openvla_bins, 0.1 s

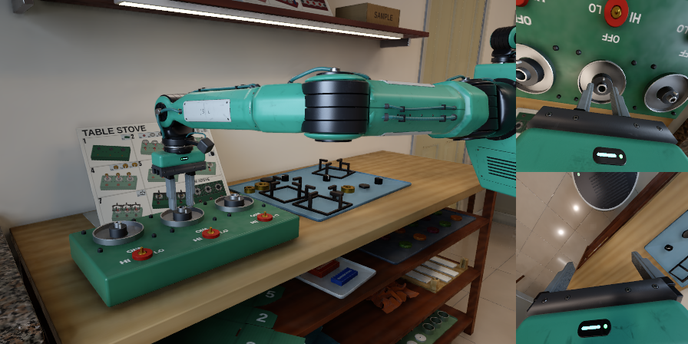R 775 -212 1204, 0 97 24, -100 2 -7, 110. L -176 69 854, 0 97 25, -77 16 -62, 33. Base. Camera 381, 0 -97 -24

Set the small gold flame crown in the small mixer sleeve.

128 128 128 128 128 128 255 131 117 133 128 127 127 76 128 128 128
